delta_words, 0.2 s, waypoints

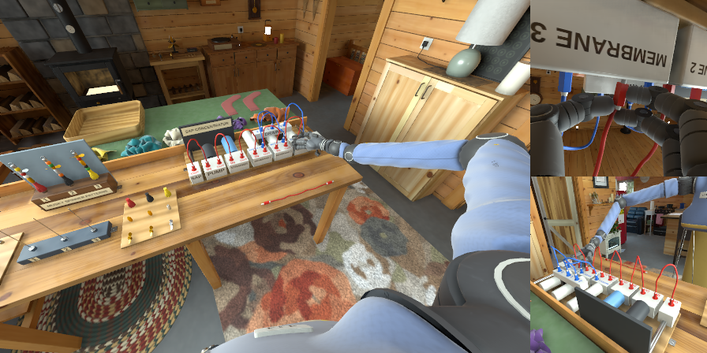R 180 656 963, -66 24 71, -72 7 -69, 4, tips 0 -16 158, 15 17 161, -15 4 159. Base. Head -16 46. Camera 762, 0 71 70, 100 0 0

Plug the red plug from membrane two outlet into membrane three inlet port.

R left 1 down 13 near 3 tipnear 1 tipleft 1 close 4t500520487i500480489m500484490 B500500500
